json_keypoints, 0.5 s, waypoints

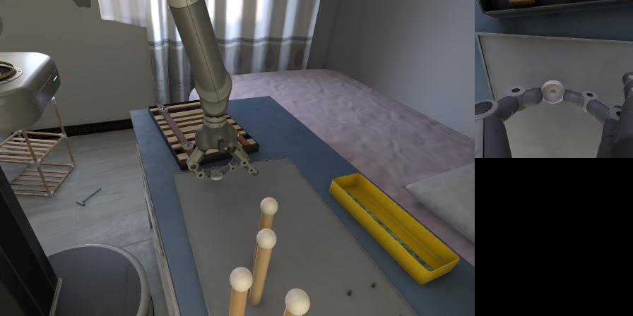R 554 -13 828, 5 1 -100, 100 8 5, 29, tips 0 -29 158, 30 111 168, 0 24 161, -30 112 167. Base. Camera 406 -676 1366, 25 78 -57, 96 -25 7
{"arm": {"points": [547.1, -13.8, 947.7, 528.9, -15.1, 826.5, 578.1, -11.2, 829.2], "thumb": [0.0, -28.6, 158.3], "index": [30.3, 110.6, 167.8], "middle": [0.0, 24.1, 160.7], "ring": [-30.3, 112.4, 167.2]}, "base": [0.0, 0.0, 0.000]}

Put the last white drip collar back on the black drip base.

{"arm": {"points": [644.4, 149.6, 990.7, 633.7, 147.2, 870.0, 667.5, 153.7, 871.8], "thumb": [0.0, -25.9, 157.5], "index": [30.3, 111.4, 167.1], "middle": [0.0, 19.9, 159.0], "ring": [-30.3, 117.6, 163.0]}, "base": [0.1, 0.0, 0.000]}
